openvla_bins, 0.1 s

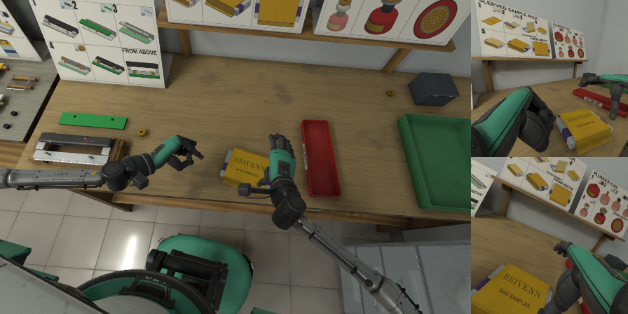R 91 11 660, -19 -1 98, 27 -96 4, 96, tips 15 -27 114, 21 121 114, 4 121 116, -13 122 112, -28 117 93. L -107 -1 642, 73 25 64, -30 95 -3, 0, tips 21 -44 80, 18 -48 125, 6 -44 74, -10 -40 66, -22 -39 60. Base. Camera 714, 4 -39 -92

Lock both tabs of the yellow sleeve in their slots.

140 125 123 140 119 128 255 128 128 128 128 128 128 128 128 128 128 128 128 128 128 128 127 128 125 128 128 128 0 128 128 128 128 128 128 128 128 128 128 128 128 128 128 128 128 128 128
